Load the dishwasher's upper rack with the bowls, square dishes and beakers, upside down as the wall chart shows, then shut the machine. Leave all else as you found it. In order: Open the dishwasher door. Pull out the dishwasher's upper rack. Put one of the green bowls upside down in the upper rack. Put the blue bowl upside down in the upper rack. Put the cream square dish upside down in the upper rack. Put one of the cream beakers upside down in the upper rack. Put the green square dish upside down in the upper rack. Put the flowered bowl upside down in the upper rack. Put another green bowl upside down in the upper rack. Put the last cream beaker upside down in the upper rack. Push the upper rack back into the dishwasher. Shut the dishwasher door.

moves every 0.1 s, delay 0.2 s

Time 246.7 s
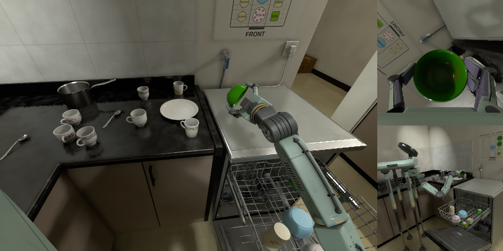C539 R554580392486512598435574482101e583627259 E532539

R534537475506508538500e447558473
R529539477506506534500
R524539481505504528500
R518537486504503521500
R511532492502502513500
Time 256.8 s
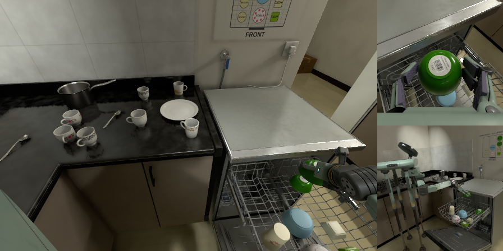C539 R625632341532570564589501455096e592586212 E532539

R541541497500505500500
R538542498500505500500
R533542499500505499500
R524545500500504499500
R515547502
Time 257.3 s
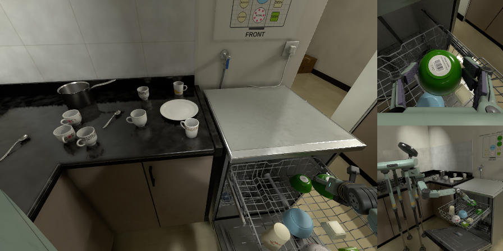C539 R644652339537570561585501448096e593598218 E532539

R507547503
R502546503
R499541503
R499535502
R499527501
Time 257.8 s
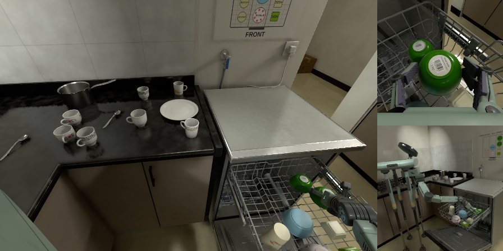C539 R650676340539570560584500446096e591610224 E532539

R500521500
R500514500
R499510500
hold
hold
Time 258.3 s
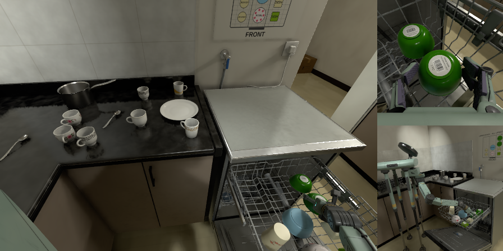C539 R650688340539569561584500446096e589615227 E532539

R501499500
hold
R500500500500500500514
R500500500
hold
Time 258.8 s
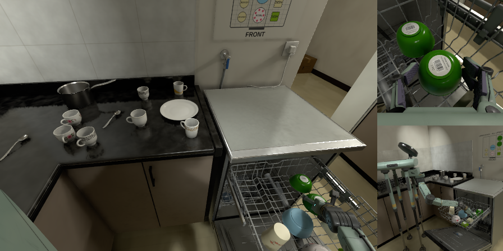C539 R650689340539569560584500446100e589616227 E532539

hold
hold
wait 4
R500499500
R499497499
R498490497
